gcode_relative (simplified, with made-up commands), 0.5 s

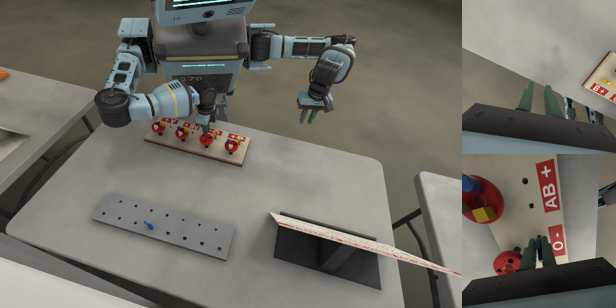R 309 -4 56, 0 0 -100, -91 41 0, 12. L 406 386 182, 0 1 -100, -18 -98 -1, 21. Base. Camera 1008 -37 788, -60 13 -79, 14 99 6

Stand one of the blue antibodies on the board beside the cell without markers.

T1 G91 G1 X-0.5 Y0.1 Z-12.0 A0.0 B0.0 C0.0 S0.1
